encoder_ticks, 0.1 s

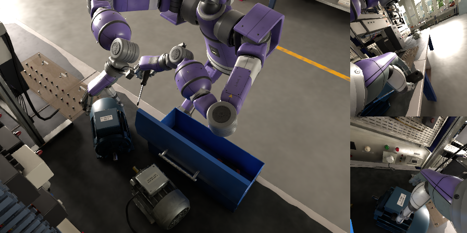R joints 132 27 -96 103 -120 87 -71, 583 -42 231, 9 17 -98, 88 -47 0, 96, tips 15 -12 123, 21 106 124, 4 105 125, -13 107 122. L joints 102 24 -90 139 29 -65 70, 319 -132 161, 2 -33 -94, -58 77 -28, 24, tips 15 -26 124, 22 -65 125, 4 -65 125, -13 -62 122. Torso joints 360. Camera 843 551 985, -44 -42 -80, -71 70 2
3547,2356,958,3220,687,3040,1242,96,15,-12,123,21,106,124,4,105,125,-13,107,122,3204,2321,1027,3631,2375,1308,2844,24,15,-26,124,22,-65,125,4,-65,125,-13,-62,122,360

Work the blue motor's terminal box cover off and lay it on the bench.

3524,2342,944,3206,662,3024,1253,96,15,-12,123,21,106,124,4,105,125,-13,107,122,3241,2401,1034,3682,2438,1412,2759,8,16,-68,104,20,-39,114,5,-51,119,-12,-54,119,360
